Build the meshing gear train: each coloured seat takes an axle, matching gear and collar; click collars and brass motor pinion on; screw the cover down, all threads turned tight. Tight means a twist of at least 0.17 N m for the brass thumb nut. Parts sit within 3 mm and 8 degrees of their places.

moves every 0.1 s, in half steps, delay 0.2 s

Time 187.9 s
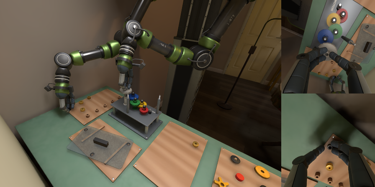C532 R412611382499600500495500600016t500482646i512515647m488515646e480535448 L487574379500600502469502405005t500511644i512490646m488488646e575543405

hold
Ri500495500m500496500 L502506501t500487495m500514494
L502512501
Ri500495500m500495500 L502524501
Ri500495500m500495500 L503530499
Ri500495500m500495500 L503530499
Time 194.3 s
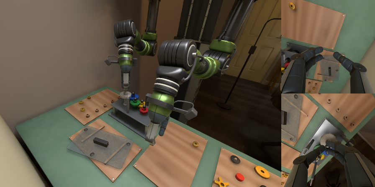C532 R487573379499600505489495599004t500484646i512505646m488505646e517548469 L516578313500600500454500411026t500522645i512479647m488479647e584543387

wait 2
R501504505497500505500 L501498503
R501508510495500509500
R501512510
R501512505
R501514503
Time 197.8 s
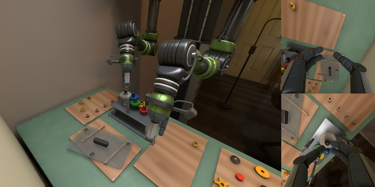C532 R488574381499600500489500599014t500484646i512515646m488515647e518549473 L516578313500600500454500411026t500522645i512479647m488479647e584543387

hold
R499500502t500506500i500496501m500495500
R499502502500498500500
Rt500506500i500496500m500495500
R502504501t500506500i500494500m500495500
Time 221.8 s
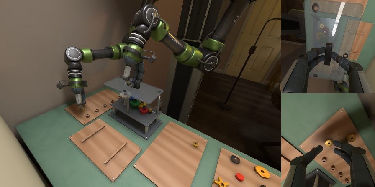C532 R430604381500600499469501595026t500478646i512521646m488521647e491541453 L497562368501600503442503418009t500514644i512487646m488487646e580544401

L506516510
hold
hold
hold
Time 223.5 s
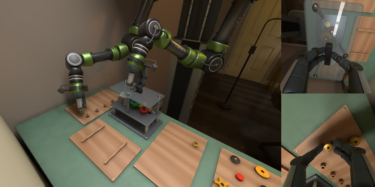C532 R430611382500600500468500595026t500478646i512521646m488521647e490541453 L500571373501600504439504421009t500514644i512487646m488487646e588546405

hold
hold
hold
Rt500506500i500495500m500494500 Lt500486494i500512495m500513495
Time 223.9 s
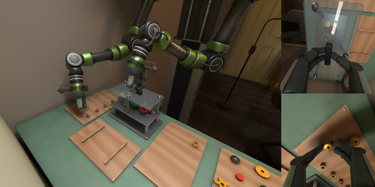C532 R430611382500600500468500595026t500478646i512521646m488521647e490541453 L500573373501600504439504421009t500514644i512487646m488487646e589547405

Lt500499500i500501500m500501500
Rt500506500m500494500 Lt500501500i500499500m500499500
Rt500506500i500495500m500494500 Lt500502500i500497500m500497500
Rt500503499i500499500m500498499 L503502499t500503500i500497500m500497500
Rt500507497i500496499m500495498 Lt500505500i500494500m500494500
Rt500511495i500493497m500492496 Lt500506500
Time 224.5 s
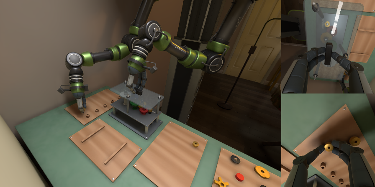C532 R430611382500600500468500595017t500483646i512517647m488516647e490541453 L500573373501600504439504421014t500516645i512485646m488485647e589547405

Rt500511495i500491496m500491496 Lt500504501i500496500m500496500
Rt500511496i500490497m500490497
Ri500491497m500490497
hold
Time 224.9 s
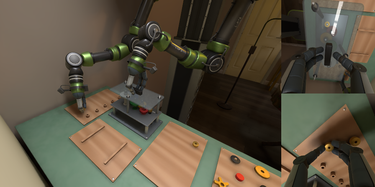C532 R430611382500600500468500595015t500485645i512517646m488516647e490541453 L500573373501600504439504421026t500522645i512479646m488479647e589547405

hold
L503490502
L503474502
L512460491500498500500
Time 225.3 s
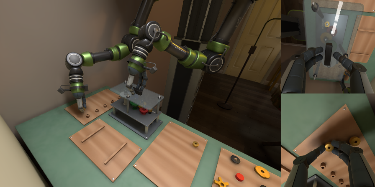C532 R430611382500600500468500595015t500485645i512517647m488516647e490541453 L500573373501600504439504421026t500522646i512479646m488479647e589547405

L529452473500494500500
L552460449500486500500
L577476429499478502500
L596498417499472502500
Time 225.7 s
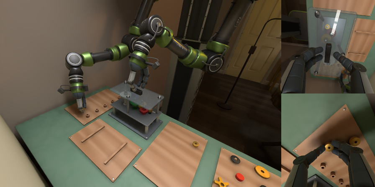C532 R430611382500600500468500595015t500485645i512517647m488516647e490541453 L503567369501600504442503419027t500522646i512479646m488479647e588546404

L607514414497470501500
L610528416498470499500
L613538419498470499500
L615546428498470499500
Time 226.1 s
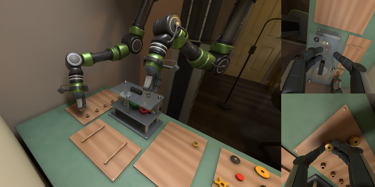C532 R430611382500600500468500595015t500485645i512517647m488516647e490541453 L517567357499600503453503412027t500522646i512479646m488479647e595548404

L617552433496470500500
L616560442496470500500
L616566446497470498500
L614574454498470499500
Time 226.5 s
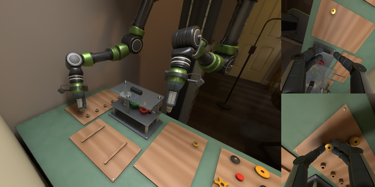C532 R430611382500600500468500595015t500485645i512517647m488516647e490541453 L537576344499600502471502404027t500522646i512479646m488479647e608549409

L611582460498470499500
L600592465497474498500
L589600473497476498500
L569596480497482498500
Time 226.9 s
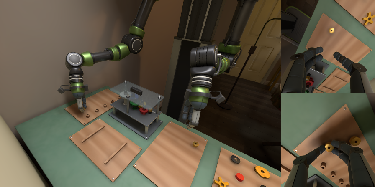C532 R430611382500600500468500595015t500485645i512517647m488516647e490541453 L553587337499600502485502401027t500522646i512479646m488479647e613548415

L545582489
L525556493
L512532500
hold
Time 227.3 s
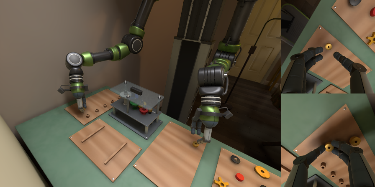C532 R430611382500600500468500595015t500485645i512517647m488516647e490540452 L564603334500600501495501400027t500522646i512479646m488479647e616548421

hold
hold
hold
hold
hold
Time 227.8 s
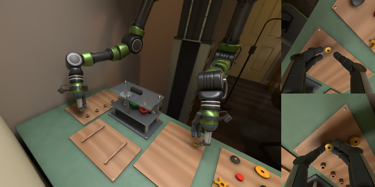C532 R430611382500600500468500595015t500485645i512517647m488516647e490540452 L564605334500600500495500400027t500522646i512479646m488479647e616547421

L500498500
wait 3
L499508502500498500500
L500516500
L500526500
L502530501
Rt500510496i500490496 L502528501
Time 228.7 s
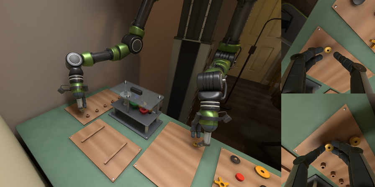C532 R430611382500600500468500595015t500485645i512517647m488516647e490540452 L564606334500600500496500400027t500522646i512479646m488479647e616548421

L502520501
L502512501
hold
hold
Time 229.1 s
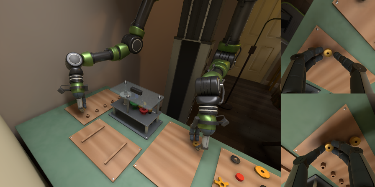C532 R430611382500600500468500595014t500484645i512516646m488516647e490540452 L564610333500600500496500400027t500522646i512479646m488479647e616548421

hold
hold
R503480502 Lt500495500i500505500m500505500
R510460503500498500500
R530432508500494500500 Lt500495500i500505500m500505500
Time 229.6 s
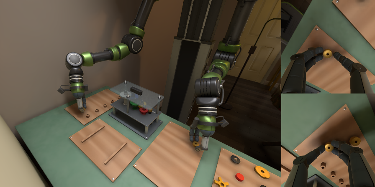C532 R430611382500600500468500595014t500484645i512516646m488516647e490541453 L564611333500600500496500400026t500522646i512479646m488479647e616548420

R550412513502490501500 Lt500495500i500505500m500505500
R573398517502486501500 Lt500499500i500500499m500505500
R589396521502482501500 Lt500498499i500501499m500501499
R601400525502480501500 Lt500494497i500504498m500503498
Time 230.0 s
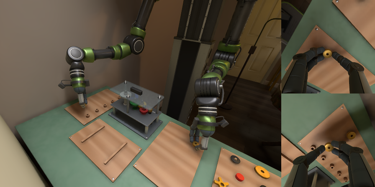C532 R433602382500600500465500594014t500484645i512516646m488516647e494542455 L564611333500600500496500400017t500518646i512483647m488484647e616548420

R606404528502478501500 Lt500490496i500508498m500506497
R610410529503476499500 Lt500492497i500507498m500506498
R615414529501472498500
R618422531501470498500
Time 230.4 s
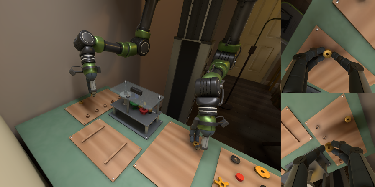C532 R450584386498600501454498589014t500484645i512516646m488516647e505546462 L564611333500600500496500400015t500516645i512483646m488485646e616548420

R623428531501468498500
R623436531503468499500
R618448531503468499500
R596468525503474499500
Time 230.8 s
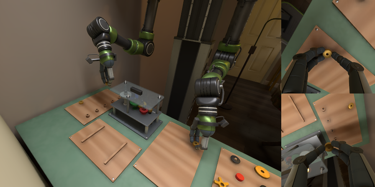C532 R467573391498600501442498582014t500484645i512516646m488516647e510547466 L564611333500600500496500400015t500516645i512483646m488485646e616548420

R572488518501480498500
R542500510
hold
hold
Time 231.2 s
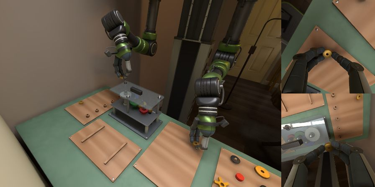C532 R484566395498600502430497571014t500484645i512516646m488516647e516548471 L564611333500600500496500400015t500516645i512483646m488485646e616548420

R503500502
hold
hold
R501498503500498500500
R501500503 L501496503
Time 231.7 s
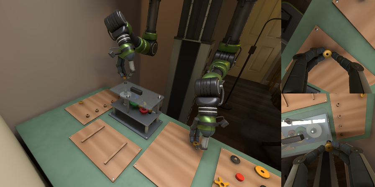C532 R486567395498600502429497570014t500484645i512516646m488516647e517548472 L564611333500600500496500400015t500516645i512483646m488485646e616548420

R501504503496500502500 L500484504499498502500
R501510503494500506500 L496466507499496502500
R501514503 L484440516500494500500
R501514503t500509497m500490496 L469416526500492500500
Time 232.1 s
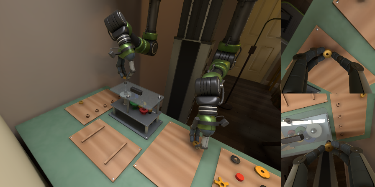C532 R486567395498600501428498570014t500484645i512516646m488516647e517548472 L564610334500600500496500400015t500516645i512483646m488485646e616548421

R502516501 L453402538500490500500
R502516501 L441398547502488501500
R502516501 L433400556503486499500t500492498i500508498m500507498
R501514503 L429404560503486499500t500491497i500509497m500508497
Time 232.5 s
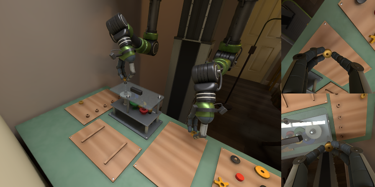C532 R486570395496600499428497570014t500484646i512516646m488515646e518549474 L557595339499600500502500400015t500516645i512483646m488485646e616548419

L423408562503486499500t500490497
L421412565502488501500t500490496i500509497m500508497
L417416568502490501500
L414422570502492501500
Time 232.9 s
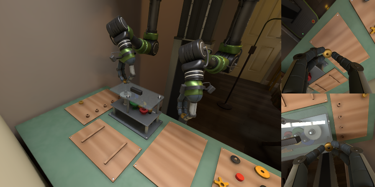C532 R486572395496600499428497570014t500484646i512516646m488515646e519549475 L545580348500600501509501400015t500516645i512484646m488485646e612548412

L414432570
L418444566503498499500
L436466556503502499500
L455486539
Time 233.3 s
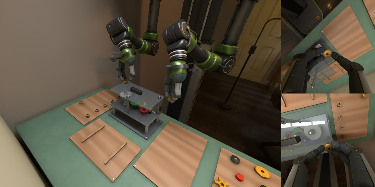C532 R486572395496600499428497570014t500484646i512516646m488515646e519549475 L531569359500600501513501401015t500516645i512484646m488485646e602548407

L475498523
hold
hold
hold
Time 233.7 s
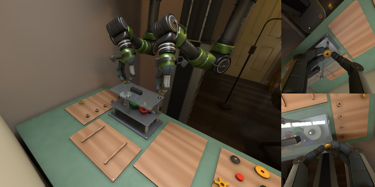C532 R486572395496600499428497570014t500484646i512516646m488515646e519549475 L525567364500600502512502401015t500516645i512484646m488485646e597548406

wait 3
R501500503
hold
hold
L500504500499500497500
L498508499500502493500
L498512499
L499514502
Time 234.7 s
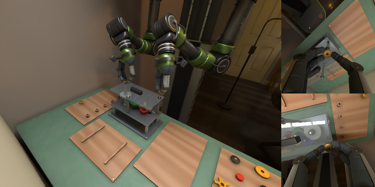C532 R486572395496600499428497570014t500484646i512516646m488515646e519549475 L525568364500600502512502401015t500516645i512484646m488485646e597548406

L501514503
R501500503 L501516503
L502516501
L502514501
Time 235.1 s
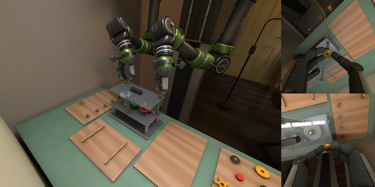C532 R486572395496600499428498570014t500483646i512515646m488515646e519549475 L525570364503600502511501401015t500516645i512484646m488485646e596548406

hold
hold
Lt500492498m500507498
Rt500511496i500492497m500492497 Lt500494498i500507497m500505498
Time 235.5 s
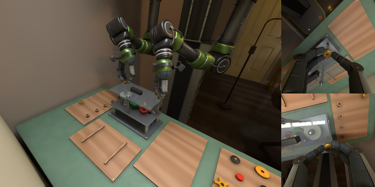C532 R486572395496600499428498570014t500483646i512515646m488515646e519549475 L525572364503600502511502401015t500516645i512484646m488485646e597548406

Lt500493498i500508497m500506498
Lt500494498
R501502503t500506498i500496499m500496499 L502500501t500497499i500504499m500503499
R501504503t500499500i500499500m500499500 L502502501t500499500i500500501m500501500
R498504503499502497500t500498500i500501500m500502500 L501504503499500502500t500501500i500498500m500499500
R498506503501502494500t500498500i500503500m500503500 L502504504497500505500t500502500i500498500m500497500
R489504503501504491500 L509504496496500507500m500498500
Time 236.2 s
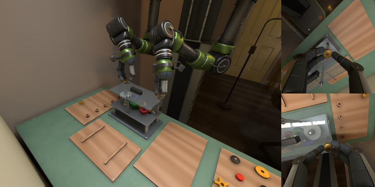C532 R486572396496600499429498570017t500481646i512516646m488515646e519549475 L525572364503600502511501401017t500517646i512482647m488484647e598548406

R470502504i500501500 L519502483t500501500
R467500490 L530500480
R484500463t500503499 L544500488
R510500458 L535502511i500501499m500508498
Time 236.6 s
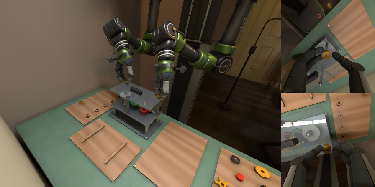C532 R482573395500600499430501571025t500475647i512518646m488518646e518549473 L527573362499600500511500401024t500519646i512480647m488475648e601548407

R533498475 L510502538m500513497
R544498504m500501500 L475500548m500513497
R548498525t500499500m500496499 L445498535m500510497
R547500538t500499500m500490498 L437498501t500501500m500501500
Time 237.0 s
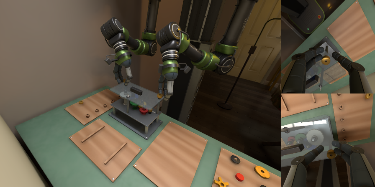C532 R484573391500600500430500571024t500480645i512518646m488524648e516548470 L530573365500600500511500401021t500519646i512481646m488481647e604549408

R545500542m500486497 L439500465m500497501
R524502546m500485496 L467500453t500490497
R487500543i500487497m500494498 L507498460t500495499m500497501
R455498523i500488497m500501500 L540498479t500499500
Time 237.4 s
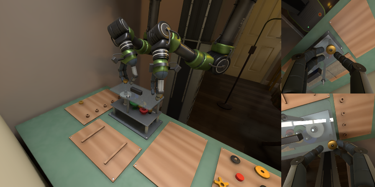C532 R490573396499600500430500571027t500479646i512528648m488518646e520549476 L520573364500600500511500401022t500522646i512481646m488484646e597548406

R439498490i500495499m500504501 L555500492i500503500
R453500457i500501500 L561502498i500509499m500499500
R476500429t500506499i500503501m500502501 L559502502500500500500i500512498
R501502438t500512498 L543504518i500511497
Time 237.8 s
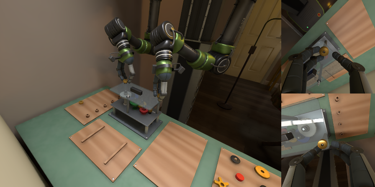C532 R484573398501600499429501571029t500470647i512516646m488518646e519549475 L526573361499600500511500401027t500519646i512475648m488475648e599548406

R527500469 L513502542i500503499m500513497
R542498503 L476500551i500499500m500514497
R549498528t500499500 L449498537m500511497
R551500540500500500500m500491498 L439498502m500501500
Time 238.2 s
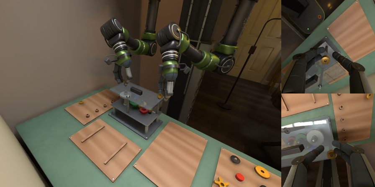C532 R484573391500600500430500571024t500482645i512518646m488526648e516548471 L529573366500600500511500401020t500520646i512483646m488481646e604549408

R547500543m500487497 L439498465m500497501
R524502546t500499500i500494499m500486497 L467500453t500490497
R485500542i500487497m500495499 L507498460t500495499
R453498522i500488497m500501500 L538498478t500499499
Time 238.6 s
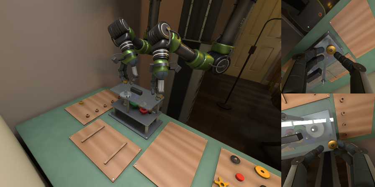C532 R490574397499600500429500571025t500480645i512527648m488517646e521549478 L520573363500600500511500401022t500521646i512482646m488482646e595548405

R439498490i500495499m500503501 L555500492t500501500
R452500459i500500501 L561502498i500509498
R475500431i500502501 L561502503i500512498
R502502436t500511498 L543504518i500511498
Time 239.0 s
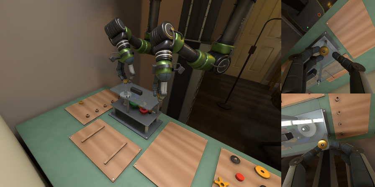C532 R485573399501600499429501570028t500472647i512516646m488518646e520549477 L525573361499600500512500401026t500520645i512472648m488480647e598548406

R528500468t500509498 L510502543i500503499m500513497
R542498503i500501500 L476500551i500499500m500514497
R549498528t500502500 L449498537m500510497
R551500540t500498501m500491498 L441498503m500501500
